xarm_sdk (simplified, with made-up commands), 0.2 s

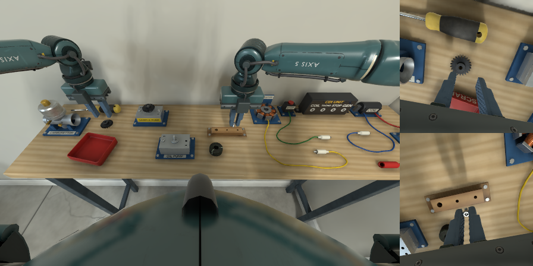R 464 -114 967, 0 0 -100, 0 -100 0, 10. L 510 341 961, -1 0 -100, -1 -100 0, 34. Base. Head 0 50. Camera 106 -1 1335, 64 0 -77, 0 -100 0
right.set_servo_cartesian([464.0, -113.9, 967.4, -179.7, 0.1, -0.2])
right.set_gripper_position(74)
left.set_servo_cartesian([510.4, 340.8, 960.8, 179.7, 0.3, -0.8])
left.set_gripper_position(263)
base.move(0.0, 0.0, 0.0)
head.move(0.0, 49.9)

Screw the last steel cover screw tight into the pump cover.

right.set_servo_cartesian([447.2, -69.2, 978.7, -179.8, 0.1, -0.2])
right.set_gripper_position(0)
left.set_servo_cartesian([510.5, 341.2, 960.6, 179.7, 0.4, -0.8])
base.move(0.0, -0.1, 0.0)
